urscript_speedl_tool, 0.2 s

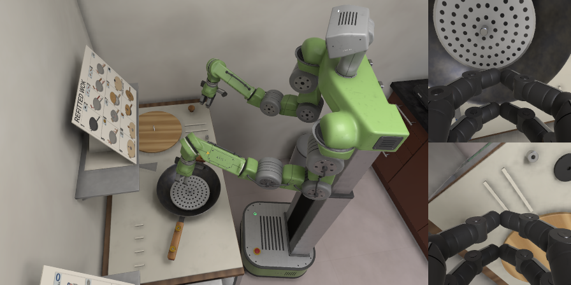R -15 1112 1165, -18 98 8, -42 0 -91, 0, tips 18 -6 146, 18 7 146, -18 5 146, -18 -8 146. L -109 1112 697, -20 98 5, -24 0 -97, 0, tips 18 7 146, 18 -6 146, -18 -6 146, -18 7 145. Base. Camera 1327, 2 78 63, 100 -2 0

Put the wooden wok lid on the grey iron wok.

speedl(in_tool([-0.001, -0.002, 0.001, 0.00, 0.00, 0.00]), a=5) # right
rq_move(255) # right
set_thumb([0.000, 0.000, 0.000]) # right
set_index([0.000, 0.000, 0.000]) # right
set_middle([0.000, 0.000, 0.000]) # right
set_ring([0.000, -0.005, -0.002]) # right
speedl(in_tool([0.000, -0.002, 0.000, -0.01, 0.00, 0.00]), a=5) # left
rq_move(255) # left
set_thumb([0.000, 0.000, 0.000]) # left
set_index([0.000, 0.000, 0.000]) # left
set_middle([0.000, 0.000, 0.000]) # left
set_ring([0.000, 0.000, 0.000]) # left
set_base([0.029, -0.269, 0.37])
